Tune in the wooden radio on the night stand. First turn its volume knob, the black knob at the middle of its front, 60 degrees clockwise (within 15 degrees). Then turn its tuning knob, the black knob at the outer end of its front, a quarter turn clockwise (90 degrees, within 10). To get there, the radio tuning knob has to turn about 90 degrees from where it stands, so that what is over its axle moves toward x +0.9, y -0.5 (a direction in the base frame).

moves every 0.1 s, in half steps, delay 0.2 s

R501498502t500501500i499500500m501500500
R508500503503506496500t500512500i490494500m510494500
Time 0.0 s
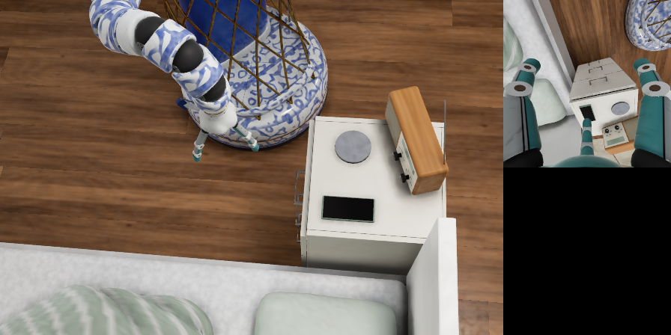C565 R456840424500600500578500562142t500418647i571541647m429541647e404777463

R522500504504512491500
R537502506508522485500t500511499i491495499m509495499e505514493
R550504506511528481500t500507499i491495499m509495499e507516492
R555504506513534478500t500506500i490495500m510495500e504514491
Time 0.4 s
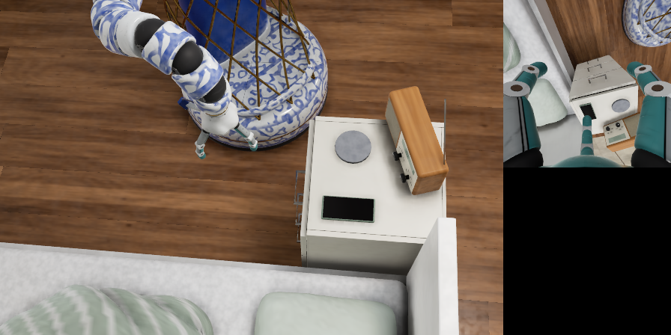C565 R459840425505600503582495557124t500430647i561535647m439535647e404779462

R560504508515536477500t500505500i490494500m510494500e504520496
R559504506514536475500t500506500i489494500m511494500e504524498
R560504508514536475500t500507500i490494500m510494500
R560504508515536477500t500508500i490494500m510494500e504526504
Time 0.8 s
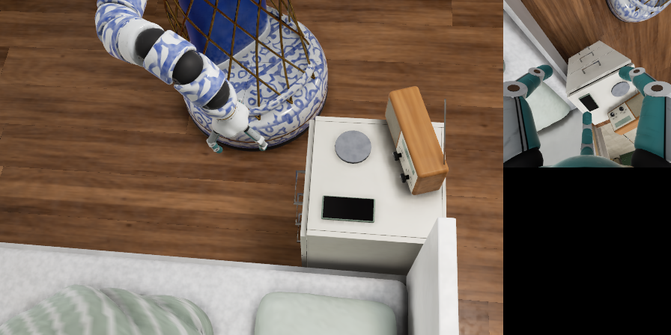C565 R469841426519598509590479538102t500437647i549529647m451529647e406782461

R560504508515536477500t500508500i490494500m510494500e504524504
R562504507516536478500t500508500i490494500m510494500e505516502
R562502507518536478500t500509500i490494500m510494500e504520504
R562502507519536479500t500509500i490494500m510494500e509526504
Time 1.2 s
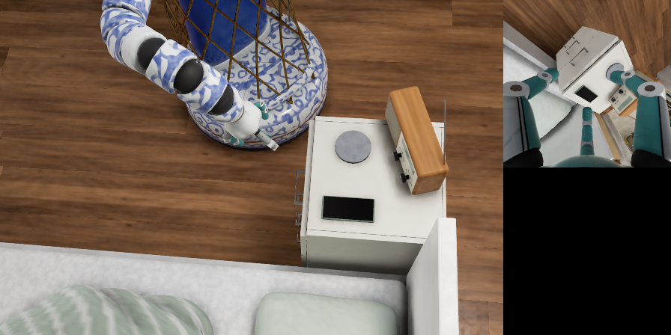C565 R481842427535593513592464515077t500447646i538522647m462522647e407786461

R564500506519536479500t500512500i490494500m510494500
R564502506520536481500t500512500i489494500m511494500
R562502507522536482500t500512500i495498500m504497500
R563502509522534482500t500512500i495497500m505497500
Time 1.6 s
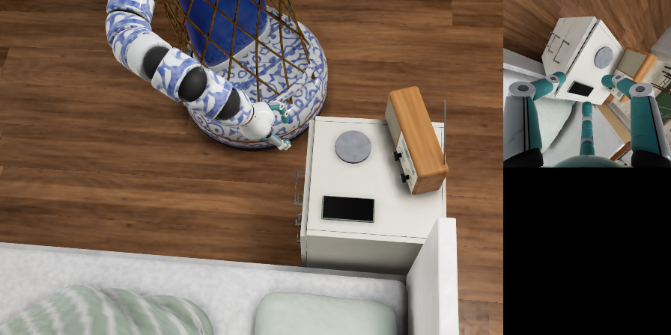C565 R492843428548586514588453490051t500460647i526515647m474515647e410791462

R564500506522534482500t500512500i497498500m503498500
R562500507522534482500t500503499i494496498m507496498
R563500509524536481500t500510496i483490492m517490492
R563500509524536481500t500504499i495497498m505497498
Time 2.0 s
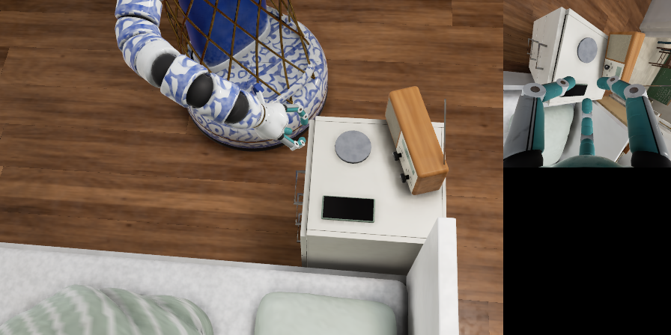C565 R503843428560578515578447465034t500473646i521512647m479512647e414798463

R564500508524534481500t500512497i489494495m511494495
R564500508523534484500t500498502i505503503m495503503
R564500508523534484500t500497502i509505504m491505504
R566498507522534482500
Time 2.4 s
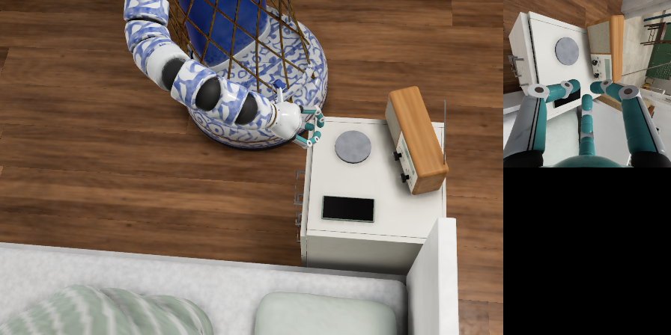C565 R515843429571569513562447442012t500481644i511506642m490506642e418805466

R565498510524534481500
R564498508524534481500
R565500510524534481500m499501500
R565500510522536482500
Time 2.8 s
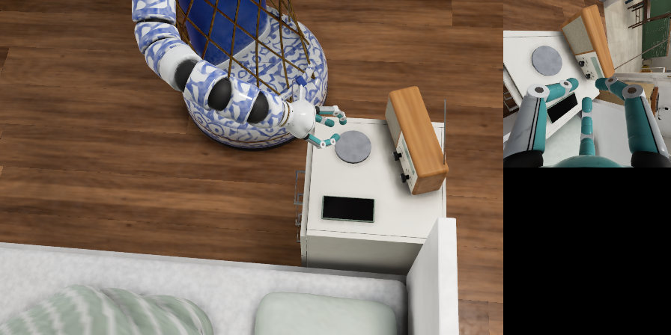C565 R527843430580560507543452423031t500476646i521512647m479512647e423811471

R564500510522536482500
R564498510522534482500
R565498510524534481500
R563498509522534482500
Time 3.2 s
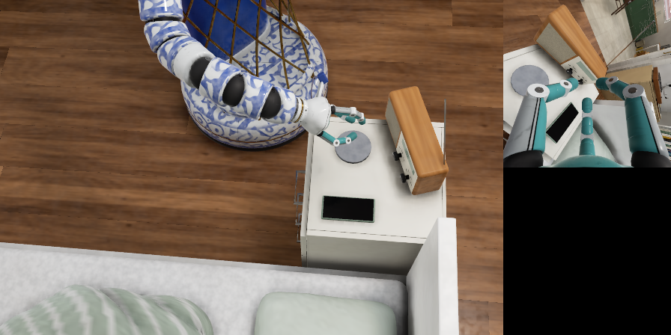C565 R538843431586551498521461410032t500476646i521512647m479512646e429817477

R559500510520532483500
R549498509517526485500
R539500510512520489500
R525498505507514492500
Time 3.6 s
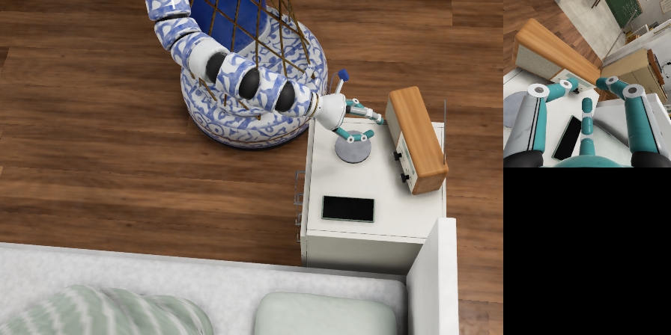C565 R548843432589543488500473404032t500476646i521512647m479512646e435822483

hold
hold
hold
hold
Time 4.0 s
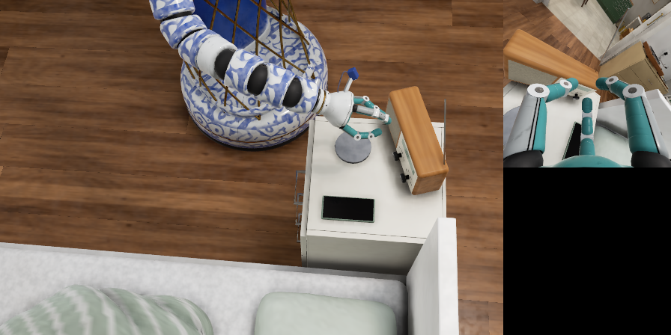C565 R551843432590541484494477403032t500476646i521512647m479512646e437823485

hold
R504496503
hold
hold
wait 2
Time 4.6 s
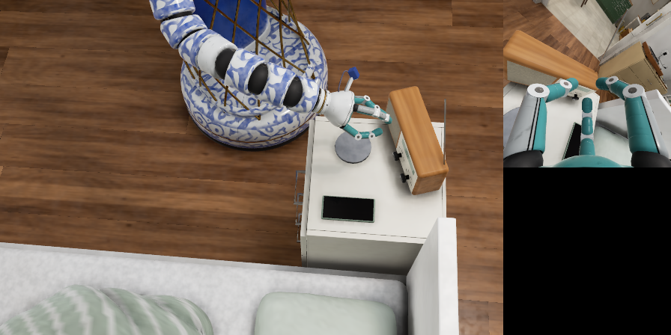C565 R552843432590541484494477403032t500476646i521512647m479512646e437823485

R501500502
R501510502e496510496
R501526502e496524496
R499544503e496542497
R501556502e501552502
R501558502e501556502
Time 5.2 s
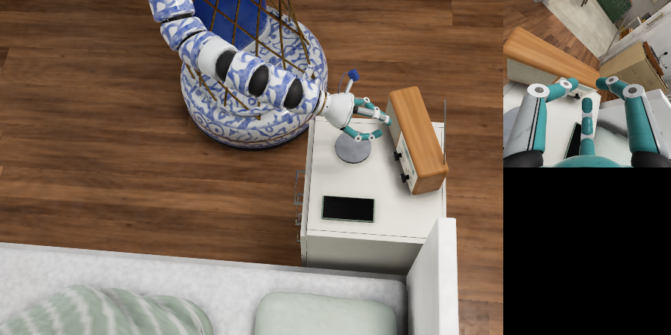C565 R552847432590541484494477403032t500476646i521512647m479512646e437827484

R501556502e501556502
R499556503e500556500
R499554503e500554500
R501550502e500552500
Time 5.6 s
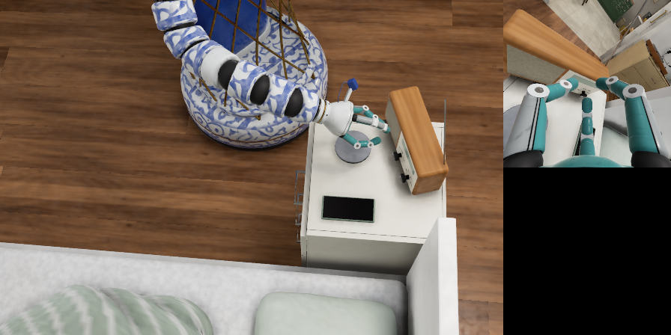C565 R552858432590541484494477403032t500476646i521512647m479512646e437837485

R501550502e500552500
R500548500e500552500
R499550503e500552500
R501550502e500550500
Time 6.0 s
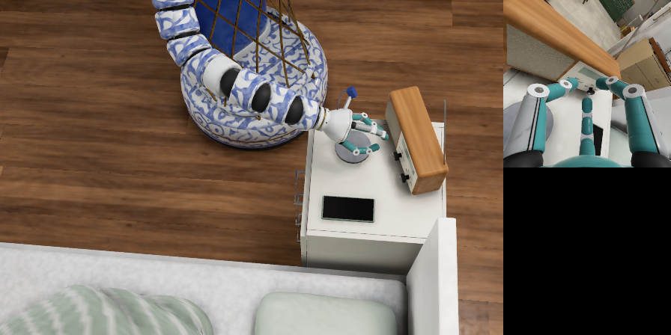C565 R552867432590541484494477403032t500476646i521512647m479512646e437846485

R501548502e500548500
R501542502e499546498
R499530503e497540495
R499516503e498526496
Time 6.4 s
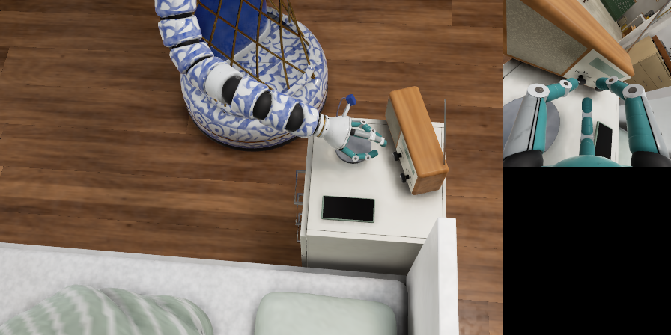C565 R552876432590541484494477403032t500476646i521512647m479512646e437855485

hold
hold
hold
hold
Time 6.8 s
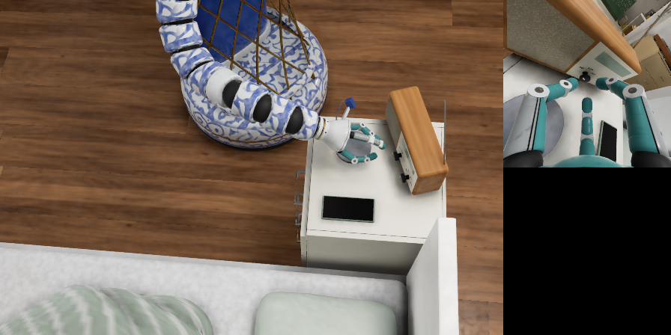C565 R552878432590541484494476403032t500476646i521512647m479512646e437858484

R508506498
R518514495
R530524494
R535528494
R537528493501502502500
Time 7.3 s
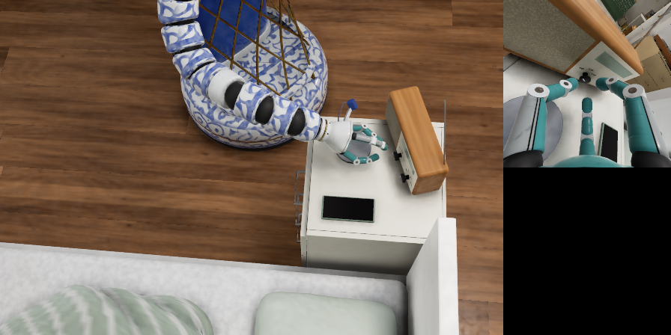C565 R555880431590540484494476403032t500476646i521512647m479512646e440859484

R535524494
R534518496
R529514499t500505500i495498500m504498500
R522510500
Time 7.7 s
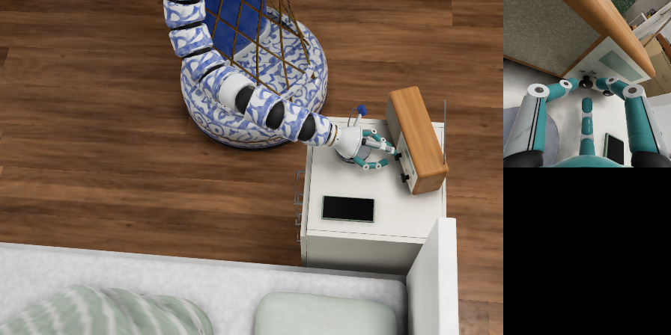C565 R561884430590541484493477403032t500476646i521512647m479512646e446861483

R515508499t500505500i495497500m504498500
R508504498t500505500i495497500m504497500
Rt500505500i496497500m504497500
Rt500499500i499500500m504497500
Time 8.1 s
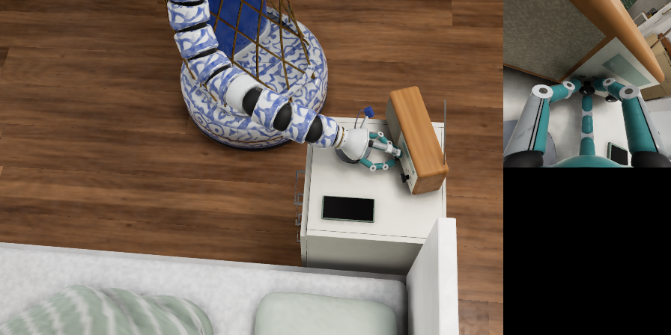C565 R564886429590541484493477403022t500481647i516509647m483510647e449861482

Rt500503498i495498497m504498498
Rt500507496i490495494m508495495
R501498502502500499500t500509496i489494494m509495495
R501498502510500502500
R500496500520500503500t500508497m510495495
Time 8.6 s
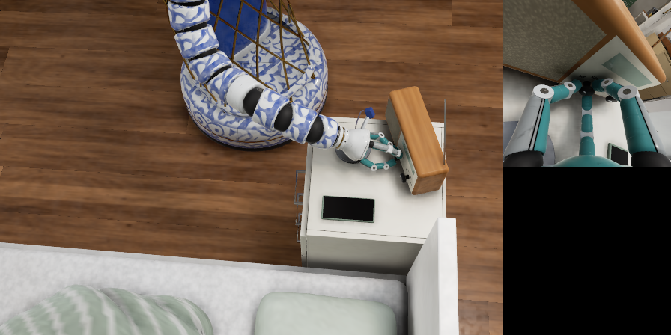C565 R564886429590541484493477403018t500482646i515508646m485509646e449861482

R500496500532500506500
R499494498540500509500i489494495m510494495
R499494498545500509500t500509496i488494494
R499496498547500510500t500510496i487494494m512493494
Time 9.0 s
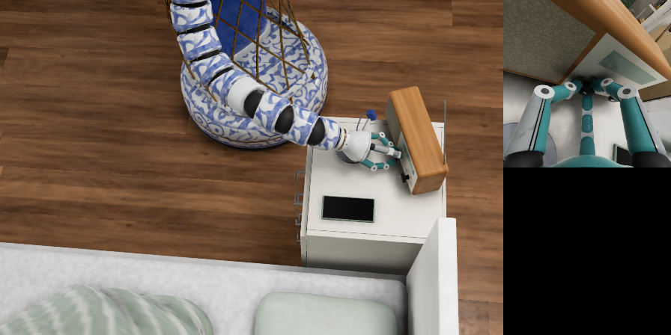C565 R564886429589545489493490401018t500483646i515507646m485509646e451860480

R500496500547500510500t500511495i487494493
R501494497547500510500i486494493m512492493e523478448
R501496497547500510500
R499496498547498510500
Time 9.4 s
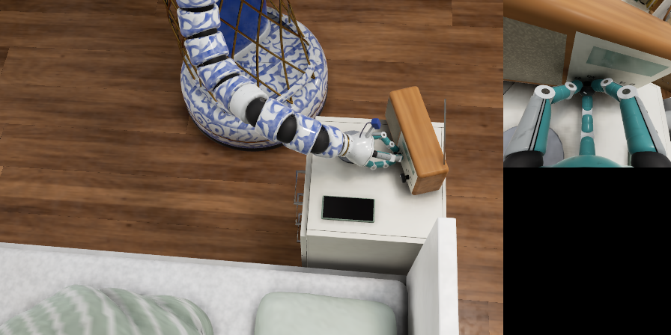C565 R564886429586551504492521403017t500483646i514507646m485509646e456857471

R499496498547500510500
R499496498546500511500
R501496497546500511500
R500498500545498509500
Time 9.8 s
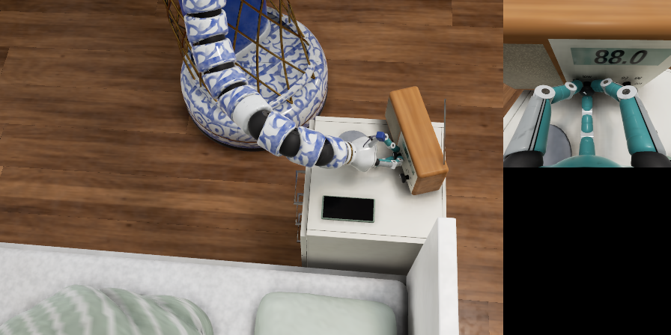C565 R564886429583553519490548413017t500484646i514507646m485509646e460854463

R501496497540500509500
R500498500535500507500
R500496500522500504500
hold
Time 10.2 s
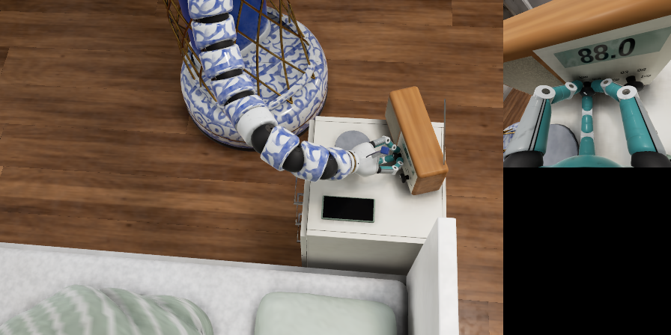C565 R564886428580550533488568427017t500484646i514508646m485509646e465851456

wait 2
Rt500505498i493497497m506496497
R501496502t500499500i500499500m500499500
R500494500t500498500i502501500m498501500
R498494501t500495500i504502500m497502500
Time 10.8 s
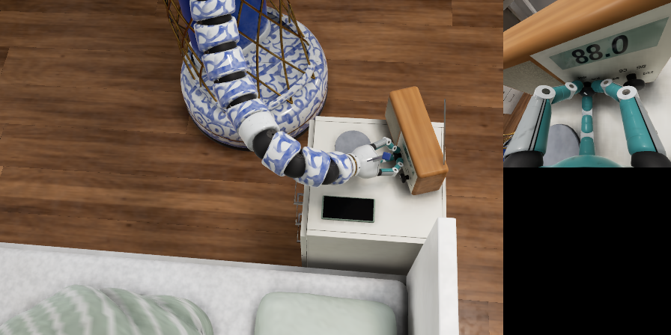C565 R565886428580549535487571430018t500484646i514509646m484510646e465850454

R493492499491500496500t500493500i506503500m496502500
R488492499479500490500m496502500
R485490496468500485500m498501500
R484488495461500481500
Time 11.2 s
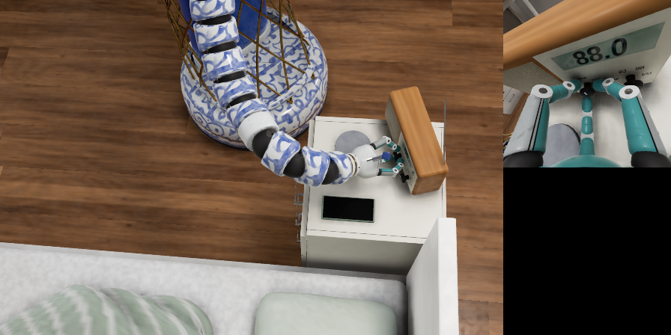C565 R564885428580549534488569429028t500478646i518511647m480512646e464851455

R480488492459502481500m501499500
R479492493457502481500
R480490492456502484500
R482488491454502485500
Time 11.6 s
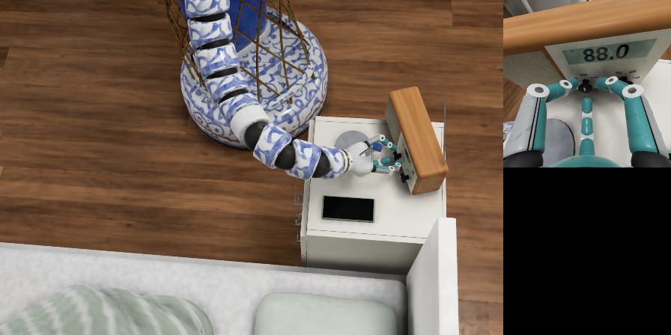C565 R561884426585547523494552415032t500476646i521512647m479512646e457855462

R482492491455502487500e463516537
R481492489455502487500e463516537
R484492486453502488500e468514534
R484494486454502489500
